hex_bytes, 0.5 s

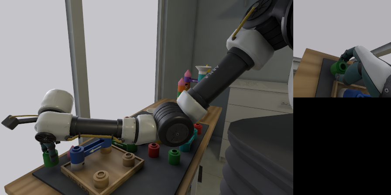R -312 342 495, 0 100 0, -66 0 75, 35, tips 15 22 124, 24 71 125, 6 72 125, -10 40 62, -20 39 55. Base. Camera 410, 1 27 96, 100 -2 0

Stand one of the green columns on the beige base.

73E5004B17F58083F2C9B7F779181E80583080480283C8128028097C97F380E7DF800800800
